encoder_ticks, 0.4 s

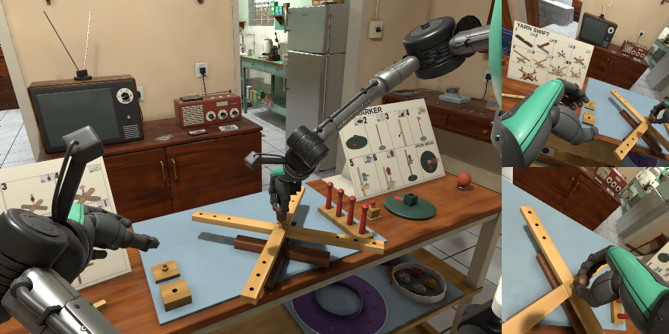R joints 78 27 -114 94 40 -79 121, 474 -115 140, 2 0 -100, 80 -59 1, 18, tips 15 31 124, 24 63 125, 6 65 125, -10 42 56, -22 42 51. L joints -1 22 20 108 70 -74 15, 443 263 284, 7 -79 -62, -100 -9 0, 48, tips 15 -15 124, 21 -78 125, 4 -78 125, -12 -79 122, -27 -81 109. Torso joints 428. Base. Camera 62 443 552, 61 -68 -40, -75 -66 -2
2940,2357,754,3117,2504,1153,3430,18,15,31,124,24,63,125,6,65,125,-10,42,56,-22,42,51,2033,2299,2278,3276,2839,1212,2217,48,15,-15,124,21,-78,125,4,-78,125,-12,-79,122,-27,-81,109,428,0,0,2048

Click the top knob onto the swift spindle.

2928,2355,751,3114,2482,1161,3448,4,16,48,118,22,56,123,6,57,122,-10,43,55,-21,42,51,2034,2299,2277,3276,2839,1212,2217,48,15,-15,124,21,-78,125,4,-78,125,-12,-78,122,-27,-81,109,428,0,0,2048
